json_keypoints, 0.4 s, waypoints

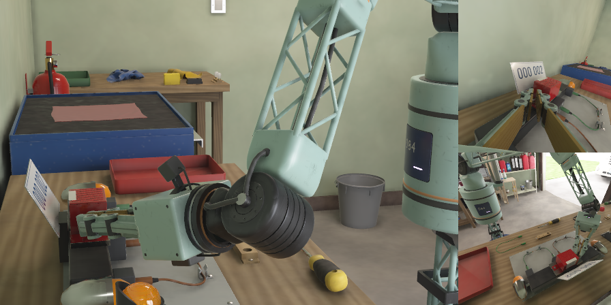R 897 422 88, 60 -76 -25, -79 -62 1, 8. Camera 909 1420 434, -21 -95 -23, -98 22 0
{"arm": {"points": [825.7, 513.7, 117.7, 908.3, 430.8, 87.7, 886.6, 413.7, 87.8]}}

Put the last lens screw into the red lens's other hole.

{"arm": {"points": [825.4, 514.8, 116.1, 907.4, 431.5, 86.0, 886.8, 415.3, 86.1]}}
